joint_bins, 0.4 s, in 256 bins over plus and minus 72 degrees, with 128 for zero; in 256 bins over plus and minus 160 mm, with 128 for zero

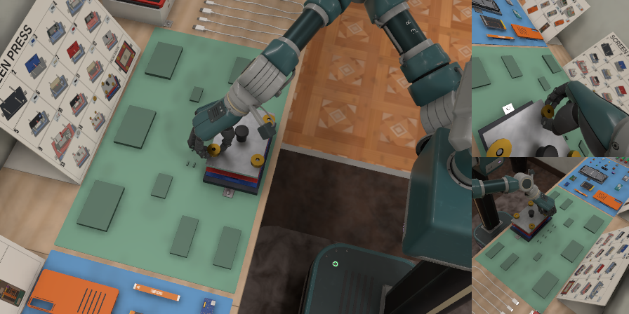R joints 118 43 -114 115 -100 50 -132, 525 -41 86, -1 0 -100, 86 51 -1, 24, tips 15 26 125, 24 65 125, 6 65 125, -10 41 66, -21 39 59. Torso joints 589. Base. Camera 351 498 1051, 11 -48 -87, -97 -26 2

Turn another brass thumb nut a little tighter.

128 122 129 131 114 145 167 10 131 151 113 126 112 122 127 114 122 128 128 125 128 128 126 129 128 128 128
